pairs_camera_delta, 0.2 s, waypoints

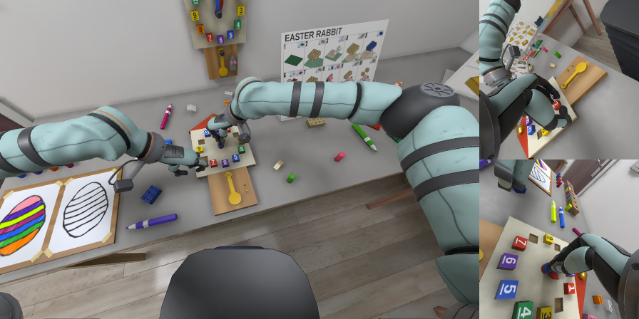R -65 -63 519, 0 49 87, -96 -23 13, 0, tips 11 35 105, 17 39 104, 3 40 104. L -127 35 429, 0 50 87, -97 22 -13, 10, tips 15 -23 90, 14 -56 92, 5 -36 62. Base. Head 0 45. Camera 1236, 0 -50 -87

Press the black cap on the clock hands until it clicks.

R: position x=+0 y=+5 z=+10 rotation rx=-0.2 ry=+0.0 rz=-0.1 grip=+1 thumb thumb_x=+4 thumb_y=+22 thumb_z=-10 index index_x=+0 index_y=-11 index_z=-5 middle middle_x=+0 middle_y=-4 middle_z=-2 | L: position x=+0 y=-1 z=+1 rotation rx=-0.1 ry=+0.1 rz=+0.0 grip=+1 thumb thumb_x=+0 thumb_y=+0 thumb_z=+0 index index_x=+0 index_y=+0 index_z=+0 middle middle_x=+0 middle_y=+0 middle_z=+0 | base forward=+0 left=+0 turn_left=+0.0 | head pan=-0.1 tilt=+0.0
